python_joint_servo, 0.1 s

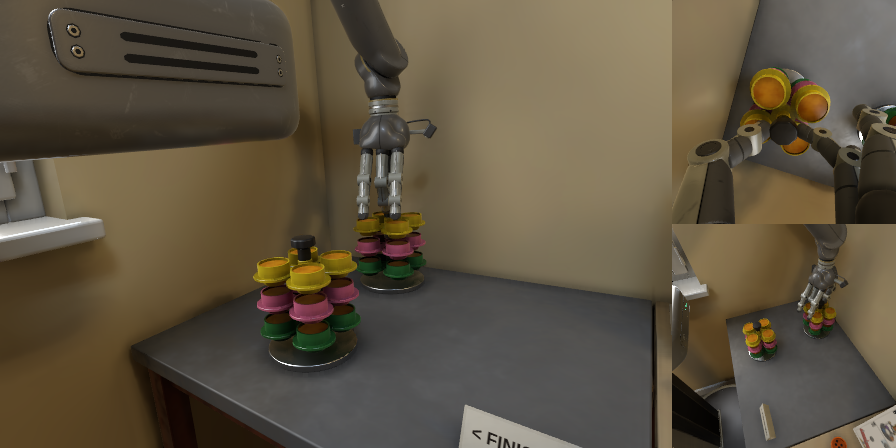R joints -24 52 -15 87 5 51 148, 659 150 182, 0 1 -100, -94 -34 0, 30, tips 0 -28 176, 30 95 177, 0 25 177, -30 98 175. Torso joints 923. Camera -59 -277 324, 76 61 -22, 61 -79 -8
arm.servo_j([-0.426, 0.902, -0.264, 1.523, 0.081, 0.882, 2.592])
arm.gripper.move(0.030)
arm.move_thumb(0.000, -0.028, 0.176)
arm.move_index(0.030, 0.095, 0.177)
arm.move_middle(0.000, 0.025, 0.177)
arm.move_ring(-0.030, 0.098, 0.175)
torso.move(0.923)

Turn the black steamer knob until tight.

arm.servo_j([-0.425, 0.902, -0.263, 1.522, 0.078, 0.881, 2.588])
arm.gripper.move(0.015)
arm.move_thumb(0.000, -0.026, 0.174)
arm.move_index(0.030, 0.096, 0.176)
arm.move_middle(0.000, 0.018, 0.175)
arm.move_ring(-0.030, 0.099, 0.175)
